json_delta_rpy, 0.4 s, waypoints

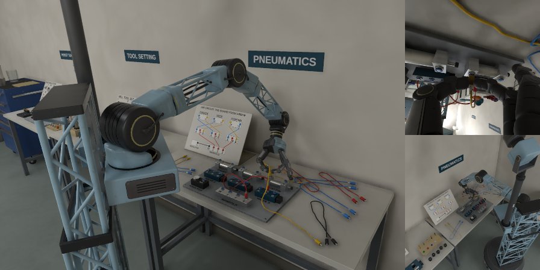R 688 291 69, -40 -49 -77, 77 -64 1, 7, tips 0 -18 159, 30 94 177, 0 12 161, -30 94 177. Camera 58 -880 795, 23 90 -37, 96 -27 -6

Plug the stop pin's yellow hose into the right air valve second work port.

{"arm": {"position": {"x": 2.6, "y": 24.1, "z": 56.8}, "grip": 0.13, "thumb": {"thumb_x": 0.0, "thumb_y": -4.3, "thumb_z": -1.0}, "index": {"index_x": 0.0, "index_y": 18.4, "index_z": -9.6}, "middle": {"middle_x": 0.0, "middle_y": 8.1, "middle_z": -1.0}, "ring": {"ring_x": 0.0, "ring_y": 18.4, "ring_z": -9.6}}}
